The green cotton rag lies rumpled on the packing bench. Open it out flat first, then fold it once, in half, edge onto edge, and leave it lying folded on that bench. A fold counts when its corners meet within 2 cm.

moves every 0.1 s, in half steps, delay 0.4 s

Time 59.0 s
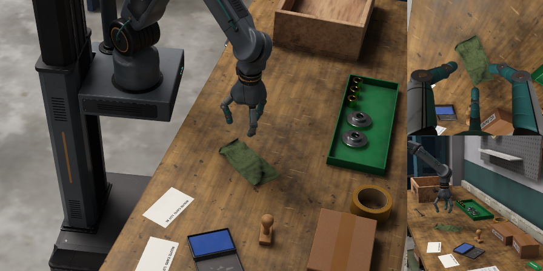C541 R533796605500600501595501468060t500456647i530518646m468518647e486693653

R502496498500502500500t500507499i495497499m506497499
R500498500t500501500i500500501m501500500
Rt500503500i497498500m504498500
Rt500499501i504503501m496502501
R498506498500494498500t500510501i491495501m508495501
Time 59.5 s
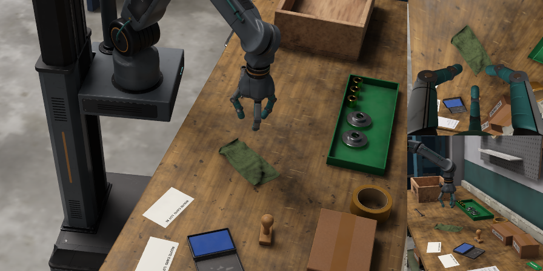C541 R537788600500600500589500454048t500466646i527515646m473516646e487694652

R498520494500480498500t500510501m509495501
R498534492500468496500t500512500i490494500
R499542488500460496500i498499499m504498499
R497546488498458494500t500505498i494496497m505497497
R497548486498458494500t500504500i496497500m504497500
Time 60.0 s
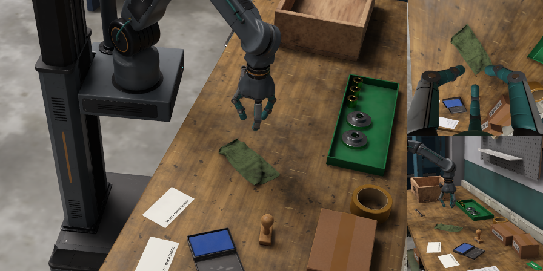C541 R537789600500600500590500456038t500472647i523513647m477513647e487694652

R497548488498456494500t500504501i497498501m503498501
R499548488500456494500t500503501i498499501
R497546488500456494500t500502499i497498499m503499499
R499546486500456494500t500501500i499499500m501500500
R499544488498456494500
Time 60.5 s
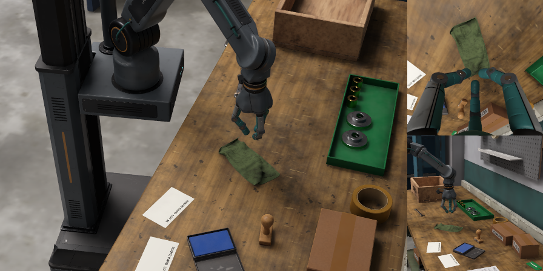C541 R537799597504600500599496484016t500483646i514508646m486508646e488697648

R498544490498456494500
R498542490498462496500
R496544492500472496500
R498550494500482498500
R498556496
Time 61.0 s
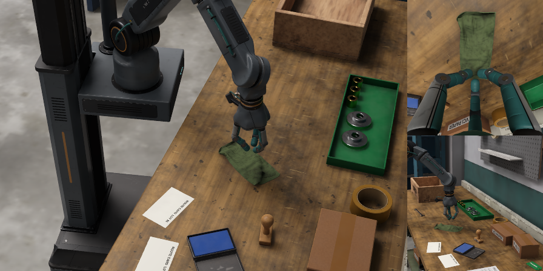C541 R537809594508600502598492517012t500486647i512507647m488507647e490701643

R500556498
R500548500
R504534502t500492500i507504500m493504500
R512518505498502504500
R518506507498500506500t500490500i509506500m491505500
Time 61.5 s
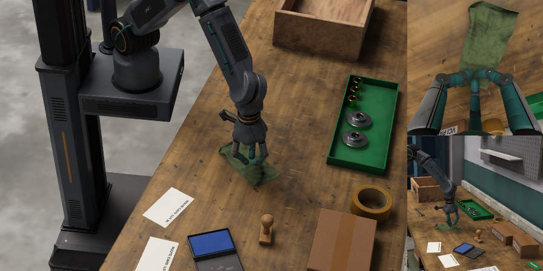C541 R537820593509600504594490534012t500486647i512507647m488507647e493705637

R522502509498500506500t500486500i510506500m490505500
R522502509498500506500t500486500i508505500m491505500
R524500509t500480500i512507500m488507500
R522500509i508505500m492505500
R522500509500500502500t500477499i513508500m484509500
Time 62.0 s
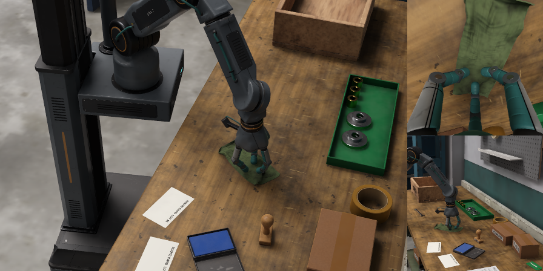C541 R538825593507600502594493534029t500478646i520511647m481511647e496709635

R522500509t500484499i509505500m490506500
R522500509t500477498i515508500m486508500
R522498509t500485499i510506500
R522498509t500480498i515509500m483510500
R518498507t500491500i510506500m484510499
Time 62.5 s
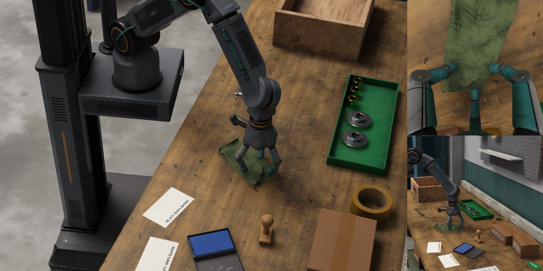C541 R543826595504600501594496534069t500452645i534520647m465520647e500710637

Rt500502502m486509499
R504488502t500509503m497502500
R500470500m503498500
R498440502498502500500t500504501
R496412504498504502500t500502500
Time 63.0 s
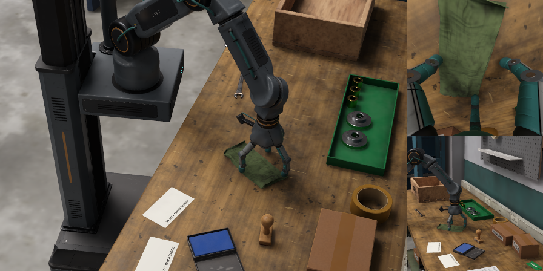C541 R548826597504600502594496534114t500428644i552530647m445532647e503712638

R492388508500510502500
R487374511500516502500
R481366515500522504500
R479364517500524504500
R481368515500524504500
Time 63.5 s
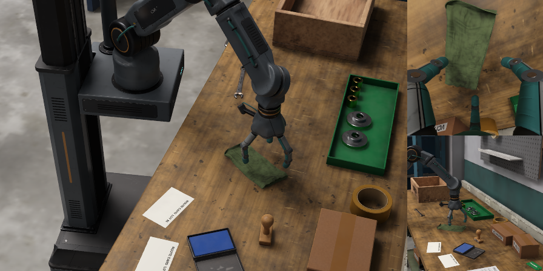C541 R548815597504600501595496532108t500438647i553531647m446532646e500708641

R481378515500522504500
R483396513500518504500
R487422511500514502500
R492450508500510502500
hold
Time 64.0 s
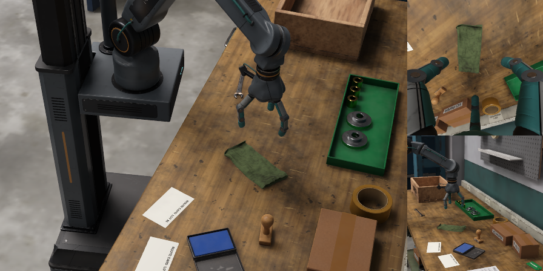C541 R544787600502600500599498516108t500438646i553531647m446531646e491697650

R500490502
hold
R500498500
hold
hold
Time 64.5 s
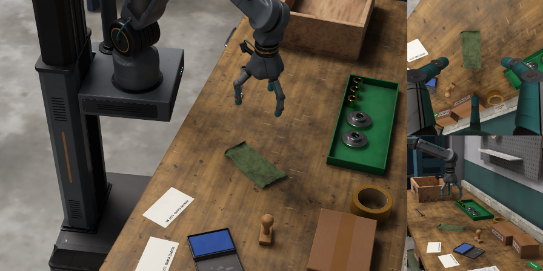C541 R542774602500600499600500508108t500438646i553531647m446531646e486693655

hold
hold
hold
hold
hold
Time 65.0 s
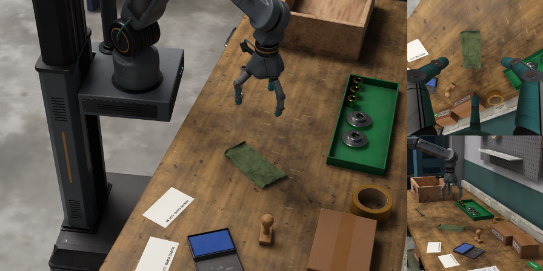C541 R542773602500600499600500508108t500438646i553531647m446531646e487693655

hold
hold
hold
hold
hold
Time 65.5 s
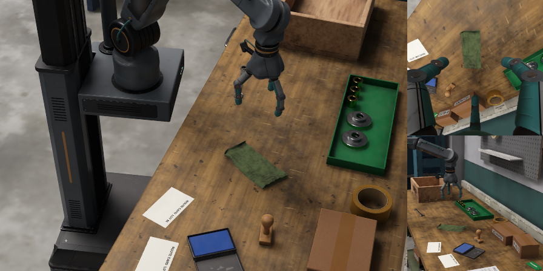C541 R542773602500600499600500508108t500438646i553531647m446531646e487693655

done
